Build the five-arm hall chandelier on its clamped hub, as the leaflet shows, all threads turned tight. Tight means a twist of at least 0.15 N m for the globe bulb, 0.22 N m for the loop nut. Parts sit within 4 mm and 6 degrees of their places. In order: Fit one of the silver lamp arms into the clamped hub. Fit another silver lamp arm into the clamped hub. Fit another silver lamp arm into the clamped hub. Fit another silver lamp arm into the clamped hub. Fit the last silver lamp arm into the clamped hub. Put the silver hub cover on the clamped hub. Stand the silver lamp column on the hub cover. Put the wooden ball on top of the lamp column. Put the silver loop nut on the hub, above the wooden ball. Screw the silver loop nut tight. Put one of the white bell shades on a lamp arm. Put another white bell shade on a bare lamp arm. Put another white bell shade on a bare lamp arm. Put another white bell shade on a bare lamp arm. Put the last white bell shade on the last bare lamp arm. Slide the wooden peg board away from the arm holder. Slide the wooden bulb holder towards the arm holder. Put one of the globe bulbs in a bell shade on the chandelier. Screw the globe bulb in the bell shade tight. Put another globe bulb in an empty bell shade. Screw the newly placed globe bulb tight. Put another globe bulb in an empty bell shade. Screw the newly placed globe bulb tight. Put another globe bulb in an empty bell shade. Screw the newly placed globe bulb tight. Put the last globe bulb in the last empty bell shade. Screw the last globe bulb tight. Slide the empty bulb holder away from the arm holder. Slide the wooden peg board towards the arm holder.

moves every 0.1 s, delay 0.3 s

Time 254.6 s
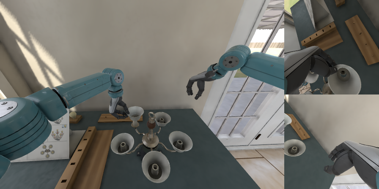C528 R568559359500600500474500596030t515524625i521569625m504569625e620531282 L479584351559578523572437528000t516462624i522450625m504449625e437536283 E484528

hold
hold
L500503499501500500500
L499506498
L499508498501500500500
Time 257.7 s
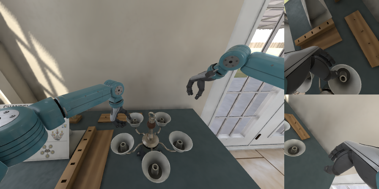C528 R568559359500600500474500596030t515524625i521569625m504569625e620531282 L478596350559577524573437526030t516476624i521432625m504431625e432541283 E484528

L500477500
L500466500
L499461499500501501500
L491453495501509504500
L481447490503518508500e488467491
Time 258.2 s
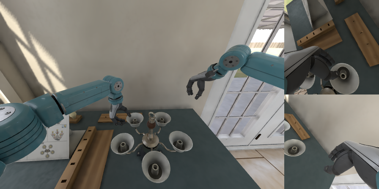C528 R568559359500600500474500596030t515524625i521569625m504569625e620531282 L478585350559577524573437526030t516476624i521431625m504431625e433537283 E484528

L473444485505525511500e478463486
L469445482506529513500
L468447481506531513500
L468447482506531513500
L468447481506531514500
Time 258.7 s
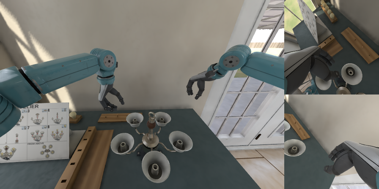C528 R568559359500600500474500596030t515524625i521569625m504569625e620530282 L468560344552585511585448495030t516476624i521431625m504431625e426521277 E484528

L468446481506531514500e478473476
L468447481506531514500e479474474
L468447480505531514500e481477474
L468447480505531513500e481482474
L469447480506531513500e483483474
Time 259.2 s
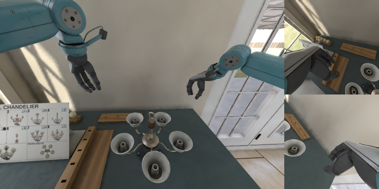C528 R568559359500600500474500596030t515524625i521569625m504569625e620530282 L450533334531595498577473443030t516476624i521431625m504431625e413507266 E484528

L470451480506529513500e485485476
L473455482505527512500e489488479
L479465486504522510500
L485475490503516507500
L492487495501508504500
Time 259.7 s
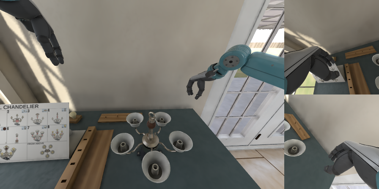C528 R568559359500600500474500596030t515524625i521569625m504569625e620530282 L431504323505600498536497407030t516476624i521431625m504431625e405498253 E484528

L497496498
L500500500500500500500
hold
hold
R500497500 L500497500e501501503
R500490499e499503503 L501490499e502501510
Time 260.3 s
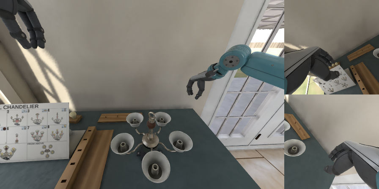C528 R568559359500600500474500596030t515524625i521569625m504569625e620530282 L428499321500600500527500404030t516476624i521431625m504431625e403496250 E484528

R500481499501500500500e498502505 L501481498e505497513
R502476499e497496504 L501475498e509492512
R501472499e495492505 L500473499e512489511
R500473501e493492506 L500475501e513487510
R499478501e493492506 L500479502e511488508
